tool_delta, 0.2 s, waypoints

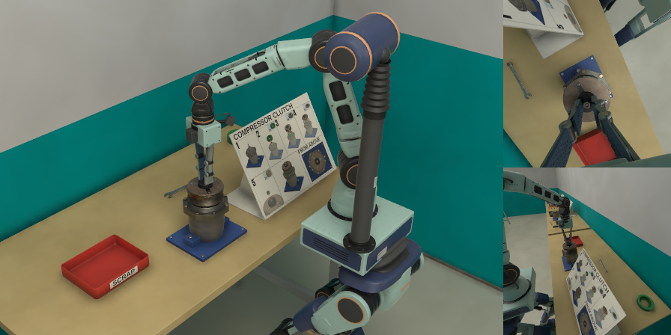R -129 1032 1650, 0 100 0, 60 0 -80, 20. Base. Camera 1259, 0 52 85, 100 -1 0

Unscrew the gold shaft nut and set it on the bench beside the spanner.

R500500500500500530500 B500500500
